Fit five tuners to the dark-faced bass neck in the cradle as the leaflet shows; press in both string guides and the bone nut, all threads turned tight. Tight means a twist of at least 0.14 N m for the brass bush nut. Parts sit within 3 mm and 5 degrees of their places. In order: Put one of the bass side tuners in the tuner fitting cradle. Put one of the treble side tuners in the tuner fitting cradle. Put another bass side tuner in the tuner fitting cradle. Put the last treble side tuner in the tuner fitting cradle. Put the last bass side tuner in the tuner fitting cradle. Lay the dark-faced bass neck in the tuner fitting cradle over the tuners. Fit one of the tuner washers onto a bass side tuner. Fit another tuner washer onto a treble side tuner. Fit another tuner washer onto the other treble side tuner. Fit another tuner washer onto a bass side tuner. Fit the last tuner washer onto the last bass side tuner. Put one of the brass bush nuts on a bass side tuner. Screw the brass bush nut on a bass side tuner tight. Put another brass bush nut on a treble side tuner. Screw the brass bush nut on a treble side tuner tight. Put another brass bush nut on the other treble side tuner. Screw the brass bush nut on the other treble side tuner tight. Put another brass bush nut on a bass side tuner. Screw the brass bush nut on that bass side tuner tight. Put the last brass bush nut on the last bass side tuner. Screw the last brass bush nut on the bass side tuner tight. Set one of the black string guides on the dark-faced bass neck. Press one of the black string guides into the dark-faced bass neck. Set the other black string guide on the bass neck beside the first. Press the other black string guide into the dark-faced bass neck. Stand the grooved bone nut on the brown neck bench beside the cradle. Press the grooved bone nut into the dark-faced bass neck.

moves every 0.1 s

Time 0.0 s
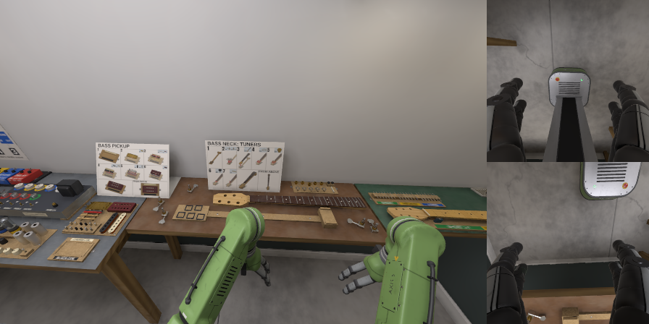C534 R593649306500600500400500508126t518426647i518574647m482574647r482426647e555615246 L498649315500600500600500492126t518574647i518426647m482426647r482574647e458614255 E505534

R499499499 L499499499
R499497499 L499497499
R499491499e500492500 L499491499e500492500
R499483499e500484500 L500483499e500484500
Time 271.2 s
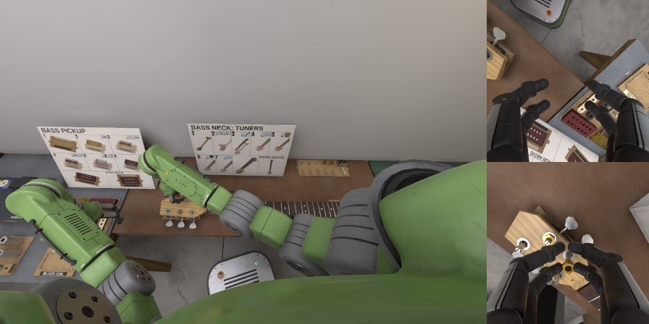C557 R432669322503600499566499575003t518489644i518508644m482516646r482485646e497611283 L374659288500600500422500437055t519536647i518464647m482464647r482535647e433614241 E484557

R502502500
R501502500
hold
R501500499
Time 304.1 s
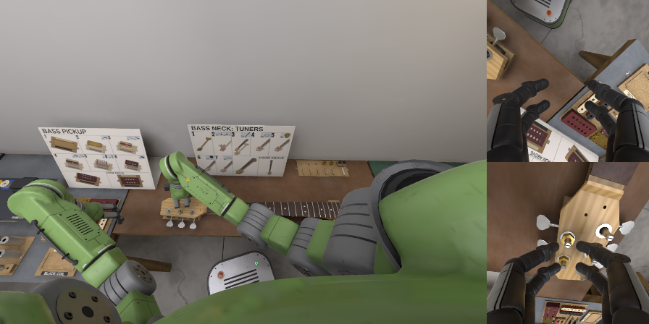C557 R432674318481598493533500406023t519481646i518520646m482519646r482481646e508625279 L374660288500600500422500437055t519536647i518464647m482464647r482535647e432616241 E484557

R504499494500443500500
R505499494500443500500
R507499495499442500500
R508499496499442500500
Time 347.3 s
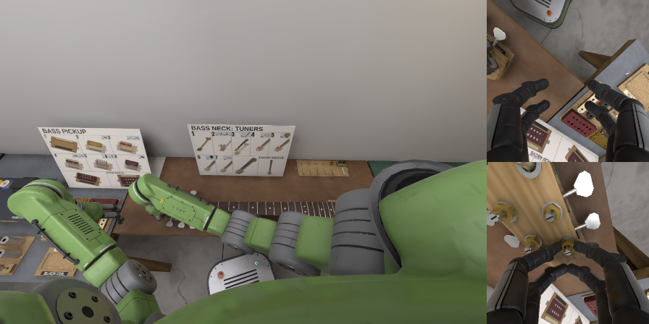C557 R414677309481598509458500409014t518485646i518515646m482505643r482493643e497625275 L374660288500600500422500437055t519536647i518464647m482464647r482535647e432617242 E484557

R505500505500559500500
R506500504500559500500
R507500503500559500500
R507500502500559500500
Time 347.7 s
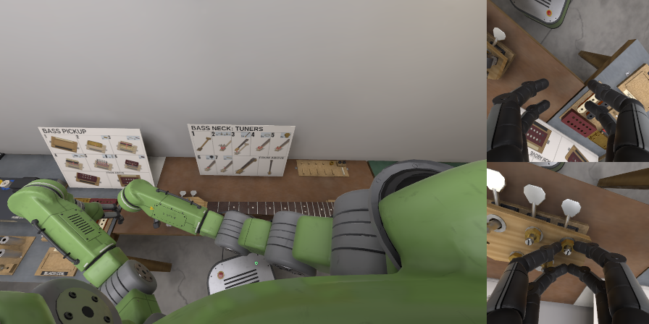C557 R417677311497598521401500483014t518485646i518515646m482505643r482493643e493623274 L374660289500600500422500437055t519536647i518464647m482464647r482535647e432617242 E484557

R508500500500559501500
R507499499500552501500t500507497i500489496m500496498r500504498
R505495500500531500500t500502499i500497499m500499499r500501499
R501491501500504500500t500499500i500501500m500501500r500499500
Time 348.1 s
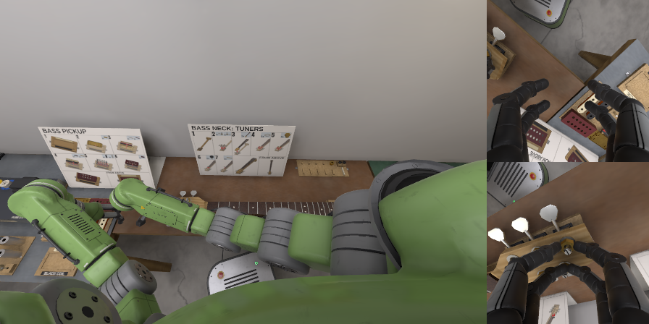C557 R419677311508598519409500540015t518484647i518515647m482506643r482493643e488619275 L374660289500600500422500437055t519536647i518464647m482464647r482535647e432617242 E484557

R498488501500474500500t500499500i500501500m500501500r500499500
R496489500500453500500t500499500i500503500m500502500r500498500
R496494498501444500500t500497500i500505500m500508501r500493501
R495498497501443500500i500503500m500510502r500491502
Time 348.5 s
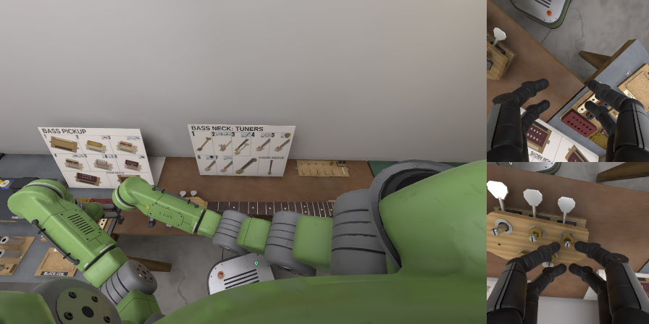C557 R416673311495598521403500475021t518481647i518518646m482510644r482488644e492622274 L374660288500600500422500437055t519536647i518464647m482464647r482535647e432617242 E484557

R495500497500443500500i500502500m500510503r500492503
R495499496500444500500r500494502
R497500495500444500500m500504501
R498499494500443500500
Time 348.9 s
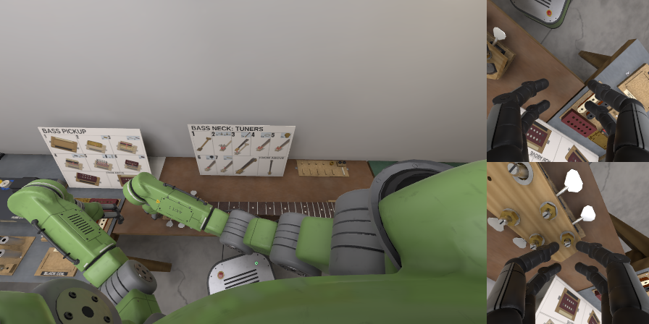C557 R414673309482598510454500411023t518480647i518519646m482519646r482481646e496624274 L374660288500600500422500437055t519536647i518464647m482464647r482535647e432617242 E484557

R500500493500443500500
R501499493500443500500
R502499493500443500500
R502499493500443501500
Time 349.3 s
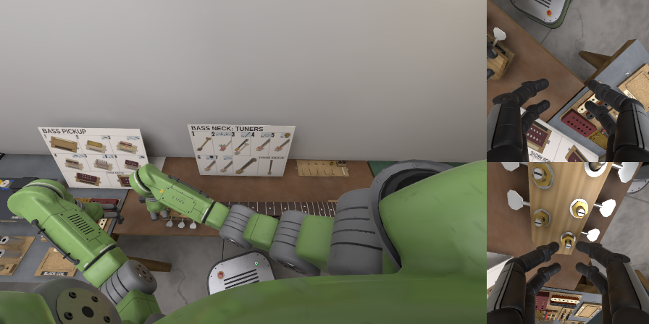C557 R413673306480598495525500403023t518480647i518519646m482519646r482481646e496622278 L374660288500600500422500437055t519536647i518464647m482464647r482535647e432617242 E484557

R504499493500443500500
R506499494500443500500e488489509
R506499496500443500500e487487509
R507500496500443500500e485485508
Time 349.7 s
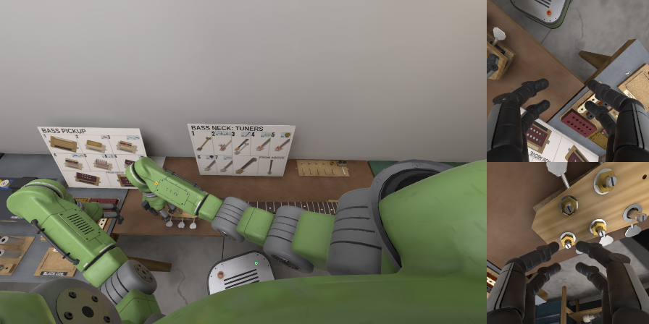C557 R416673304492598481593500463023t518480647i518519646m482519646r482481646e491617281 L374659288500600500422500437055t519536647i518464647m482464647r482535647e432617241 E484557

R508498498501443500500
R508500499501443500500
R508502500500443500500
R507505501500450500500
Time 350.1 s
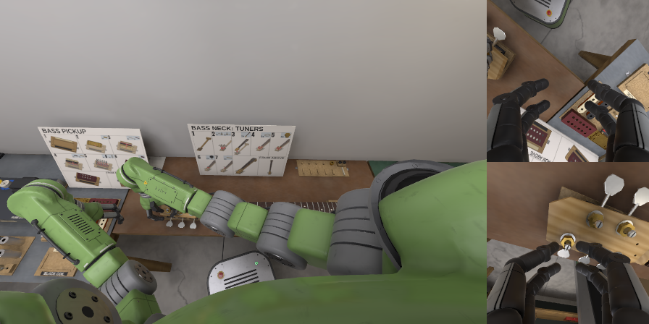C557 R419674303509598481590500543023t518480647i518519646m482519646r482481646e485610283 L374659288500600500422500437055t519536647i518464647m482464647r482535647e432617241 E484557

R505508501500471500500
R503508500500490500500t500504500i500496500m500497500r500503500
R502505499t500505500i500495500m500496500r500504500
R501502499t500505500r500504500
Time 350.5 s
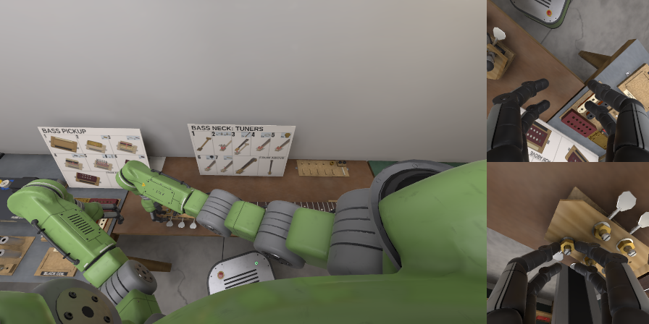C557 R420677304512598483582500558017t518483647i518517647m482517646r482483646e483609283 L374659288500600500422500437055t519536647i518464647m482464647r482535647e432617241 E484557

Rt501500500i500496500m500496500r500504500
Rt500504498i500495498m500497499r500503499
Rt500508497i500489496m500491497r500509497
Rt500513495i500483493m500486494r500514494
